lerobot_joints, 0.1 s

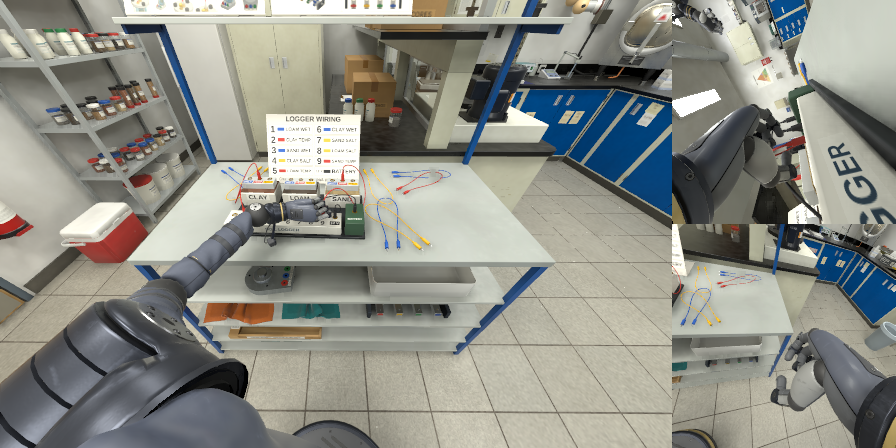R joints 54 64 -18 114 80 -90 43, 499 -300 300, 0 35 -94, 100 0 0, 15, tips 17 26 106, 17 68 108, 6 44 74, -9 40 66, -22 39 60. L joints 12 49 -5 80 129 -46 -156, 624 397 93, 97 -6 -24, 2 99 -16, 14, tips 17 -26 106, 18 -67 108, 7 -43 74, -10 -40 64, -21 -39 59. Torso joints 711. Base. Head 31 42. Camera 122 43 569, 64 38 -67, 52 -86 0
{"right_j1.pos": 53.5, "right_j2.pos": 63.9, "right_j3.pos": -18.4, "right_j4.pos": 113.9, "right_j5.pos": 80.1, "right_j6.pos": -90.1, "right_j7.pos": 43.2, "right_grip.pos": 15, "right_thumb_x.pos": 17.5, "right_thumb_y.pos": 26.1, "right_thumb_z.pos": 106.5, "right_index_x.pos": 17.2, "right_index_y.pos": 68.1, "right_index_z.pos": 107.6, "right_middle_x.pos": 6.4, "right_middle_y.pos": 43.6, "right_middle_z.pos": 74.4, "right_ring_x.pos": -9.5, "right_ring_y.pos": 39.8, "right_ring_z.pos": 65.7, "right_little_x.pos": -21.5, "right_little_y.pos": 39.2, "right_little_z.pos": 59.8, "left_j1.pos": 11.9, "left_j2.pos": 49.1, "left_j3.pos": -4.6, "left_j4.pos": 79.7, "left_j5.pos": 129.1, "left_j6.pos": -45.6, "left_j7.pos": -156.0, "left_grip.pos": 14, "left_thumb_x.pos": 17.3, "left_thumb_y.pos": -26.4, "left_thumb_z.pos": 106.1, "left_index_x.pos": 17.6, "left_index_y.pos": -67.4, "left_index_z.pos": 107.8, "left_middle_x.pos": 6.6, "left_middle_y.pos": -43.1, "left_middle_z.pos": 73.6, "left_ring_x.pos": -9.9, "left_ring_y.pos": -40.0, "left_ring_z.pos": 64.1, "left_little_x.pos": -21.3, "left_little_y.pos": -39.1, "left_little_z.pos": 59.2, "t1.pos": 711.2, "forward.pos": 0.0, "left.pos": 0.0, "turn_left.pos": 0.0, "pan.pos": 31.1, "tilt.pos": 42.1}

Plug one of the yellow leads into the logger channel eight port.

{"right_j1.pos": 53.2, "right_j2.pos": 64.0, "right_j3.pos": -18.4, "right_j4.pos": 114.0, "right_j5.pos": 80.1, "right_j6.pos": -89.9, "right_j7.pos": 43.1, "right_grip.pos": 16, "right_thumb_x.pos": 17.4, "right_thumb_y.pos": 26.2, "right_thumb_z.pos": 106.5, "right_index_x.pos": 17.5, "right_index_y.pos": 67.7, "right_index_z.pos": 107.5, "right_middle_x.pos": 6.7, "right_middle_y.pos": 43.7, "right_middle_z.pos": 74.2, "right_ring_x.pos": -9.5, "right_ring_y.pos": 40.5, "right_ring_z.pos": 65.4, "right_little_x.pos": -21.4, "right_little_y.pos": 39.3, "right_little_z.pos": 59.9, "left_j1.pos": 12.2, "left_j2.pos": 53.7, "left_j3.pos": -5.0, "left_j4.pos": 84.0, "left_j5.pos": 129.3, "left_j6.pos": -44.3, "left_j7.pos": -148.1, "left_grip.pos": 15, "left_thumb_x.pos": 17.5, "left_thumb_y.pos": -26.1, "left_thumb_z.pos": 106.2, "left_index_x.pos": 17.6, "left_index_y.pos": -67.7, "left_index_z.pos": 107.8, "left_middle_x.pos": 6.6, "left_middle_y.pos": -43.2, "left_middle_z.pos": 73.1, "left_ring_x.pos": -9.9, "left_ring_y.pos": -40.0, "left_ring_z.pos": 66.1, "left_little_x.pos": -20.9, "left_little_y.pos": -39.1, "left_little_z.pos": 59.2, "t1.pos": 712.2, "forward.pos": -0.1, "left.pos": 0.0, "turn_left.pos": 0.0, "pan.pos": 31.1, "tilt.pos": 42.1}
